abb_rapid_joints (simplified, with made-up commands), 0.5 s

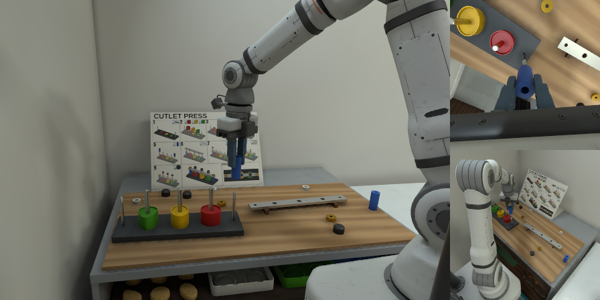R joints -34 16 109 0 55 2, 452 266 208, 0 0 -100, 53 -85 0, 25. Torso joints 511. Base. Camera -292 488 469, 93 -24 -29, -24 -97 3
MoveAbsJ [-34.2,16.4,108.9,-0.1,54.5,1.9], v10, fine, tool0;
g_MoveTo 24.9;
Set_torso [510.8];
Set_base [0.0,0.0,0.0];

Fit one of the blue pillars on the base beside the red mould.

MoveAbsJ [-34.3,20.0,111.5,-0.1,48.3,2.1], v100, fine, tool0;
g_MoveTo 14.6;
